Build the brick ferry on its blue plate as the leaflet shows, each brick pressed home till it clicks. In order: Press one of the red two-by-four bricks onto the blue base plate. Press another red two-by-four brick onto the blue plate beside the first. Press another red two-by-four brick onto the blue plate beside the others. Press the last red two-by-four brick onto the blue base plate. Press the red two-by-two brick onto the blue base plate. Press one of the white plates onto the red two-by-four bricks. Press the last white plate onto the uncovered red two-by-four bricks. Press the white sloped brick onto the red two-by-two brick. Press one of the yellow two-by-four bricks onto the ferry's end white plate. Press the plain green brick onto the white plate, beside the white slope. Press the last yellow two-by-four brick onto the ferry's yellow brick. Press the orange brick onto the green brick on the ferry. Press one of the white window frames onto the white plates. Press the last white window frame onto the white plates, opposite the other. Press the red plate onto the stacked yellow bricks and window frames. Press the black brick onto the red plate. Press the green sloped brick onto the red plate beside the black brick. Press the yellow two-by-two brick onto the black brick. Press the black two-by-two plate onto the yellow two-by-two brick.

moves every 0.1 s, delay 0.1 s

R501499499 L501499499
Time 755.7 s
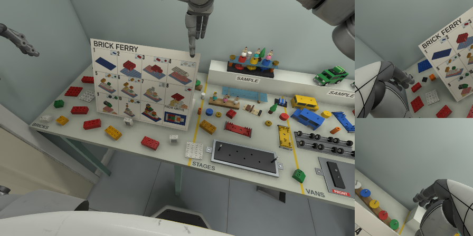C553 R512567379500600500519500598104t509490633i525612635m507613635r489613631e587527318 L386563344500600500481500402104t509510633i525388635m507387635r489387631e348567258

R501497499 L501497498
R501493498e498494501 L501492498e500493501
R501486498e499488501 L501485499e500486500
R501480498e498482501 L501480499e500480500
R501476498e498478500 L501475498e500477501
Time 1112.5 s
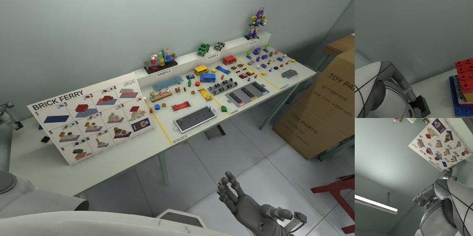C553 R540591267475405517425531559104t509490633i525612635m507613635r489613631e570620156 L303653358500600500572500431006t517465623i518435624m507453573r489456565e352544282

L529480533500518500500
L532486529500519500500
L531491522501517500500
L524499513501513500500
L515506505500509499500
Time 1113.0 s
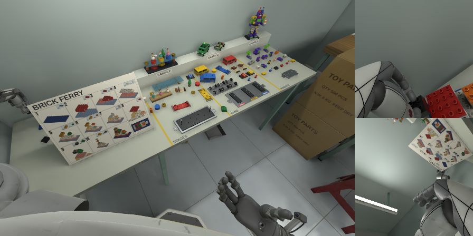C553 R540591267475405518425531558104t509490633i525612635m507613635r489613631e570620156 L319644374499600500544500410006t517465623i518435624m507452573r489456565e355539287

L507506502500505499500
hold
hold
L501498498501500500500
hold
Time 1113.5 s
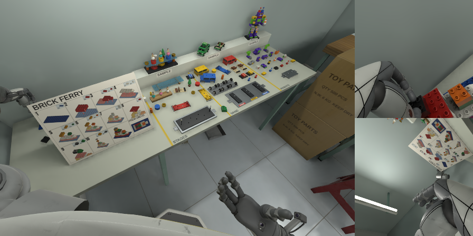C553 R540591267474405518425531558104t509490633i525612635m507613635r489613631e570620156 L322646376500600500538500408006t517465623i518435624m507452573r489456565e355541287

hold
L500502500500501499500
L499507501500502499500
L500507500
L500504499
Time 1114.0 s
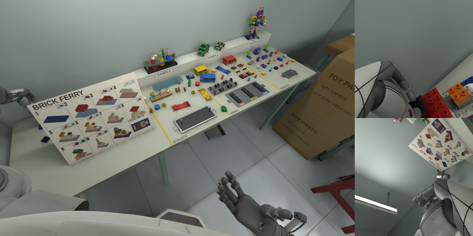C553 R540591267474405518425531558104t509490633i525612635m507613635r489613631e570620156 L322648376501600500537500407006t517465623i518435624m507452573r489456565e355544288

L501502498
L501503499t500496498i501504498
L501507499t500495498i501505498
L501510499t500494498m500500499r500499499
L500513498t500494498i501506498m500500498r500499498
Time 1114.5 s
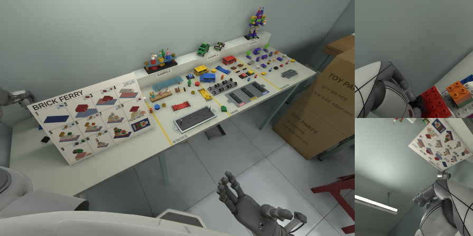C553 R540592267475405517425531558104t509490633i525612635m507613635r489613631e569620156 L321650376501600501537500407006t517466622i518435623m507452573r489455565e354546288

L501515498t500493498m500500497r500499497
L501515498i501506499m500500497
L501514499t501493499m500499497r500499498
hold
hold
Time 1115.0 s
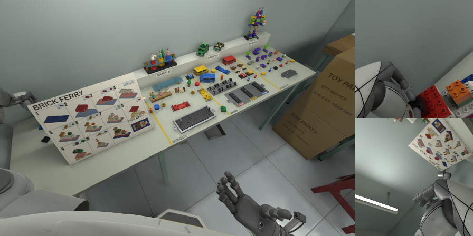C553 R540592267475405517425531559104t509490633i525612635m507613635r489613631e568620157 L320651377501600502537501407007t517466621i519435622m507452568r489454561e354548289

L501505499t500496500i500503500
L501497499t500499500i500501500m500501501r500501501
L501496499t500501500i500500499
Lt500502499i500499499
Li500498500
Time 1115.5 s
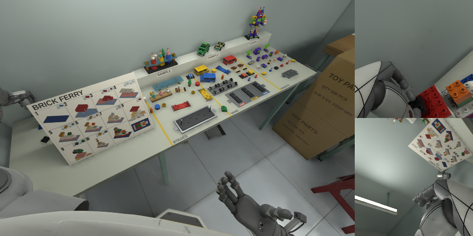C553 R540591267474405518425531558104t509490633i525612635m507613635r489613631e570620155 L322650376501600500537500407007t517467621i519434622m507452569r489454562e355545287

L502495498t500502499i500498500
L502492499t500501500i500498500
L501488499i500498500m500500501r500500501
L500482499t500501501i499497501m500501506r500501505
L500479499i499497501m500501507r500501506
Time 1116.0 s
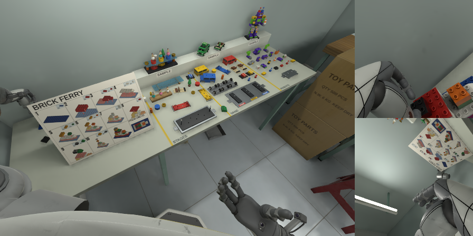C553 R540591267474405518425531558104t509490633i525612635m507613635r489613631e570620156 L322647376501600500537500407011t517469621i519431622m507453570r489455562e355543288

L501486498t500501501m500500507r500501506
Lt500501501i500499501m499500505r500501505
Lm499500504
hold
Li500499500
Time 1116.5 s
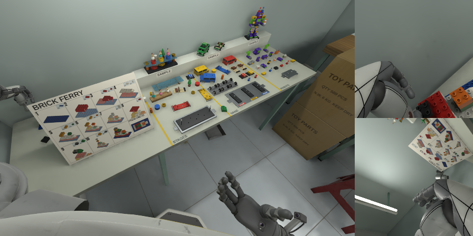C553 R540591267474405518425531558104t509490633i525612635m507613635r489613631e570620156 L322642376501600500537500407013t516470622i518428624m506454579r489456571e356538288

Lt499503503i499495504
Lt497514510i498483511
L501498499t494528512i498469511
Lt494533507i500467505
Lt496526501
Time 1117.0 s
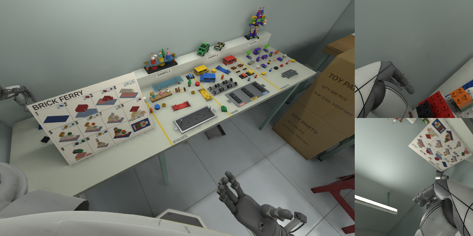C553 R540591267474405518425531558104t509490633i525612635m507613635r489613631e570620156 L322642376501600500537500407054t511495635i516397636m506453580r489456571e356538288

Lt498514498
Lt499506499
Li500499500
hold
hold
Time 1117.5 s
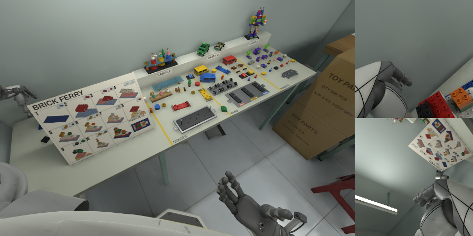C553 R540591267474405518425531558104t509490633i525612635m507613635r489613631e570620156 L322642376501600500537500407073t509510633i517388634m506453580r489456571e356538288

hold
L510494504500501500500t501497501i500502501
L520490510t501493501i500505501
L529486514501502500500t502490501i500508501
L536484517t502489500i500509500
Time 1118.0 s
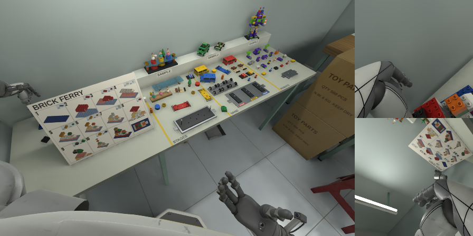C553 R540591267474405518425531558104t509490633i525612635m507613635r489613631e570620156 L327640379501600500536500407066t509505634i517392635m506453580r489456571e357535289

L540482518501502501500t502491500i500510500
L542481518502502501500t501491500i499510500
L543481517t501491500i499510500
L544481516501502500500t501495500i500504500e504495506
L545482516t500492500i501509500m500500499r500500499e504497506
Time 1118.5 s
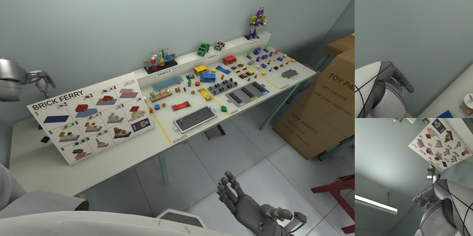C553 R540591267475405517425531558104t509490633i525612635m507613635r489613631e570620156 L352629390500600503532503405043t512489634i516408635m506453580r489456571e359528292

L544483514501502500500t500501500i500501500m500500501r500500501e505496508
L545483513t500499500i500504500
L544484512501502500500t500499500i500504500m500500501r500500501
L540486510t501483498i502518498m500500497r500500498
L532489507500501500500t500502500i499500500m500499500r500500499
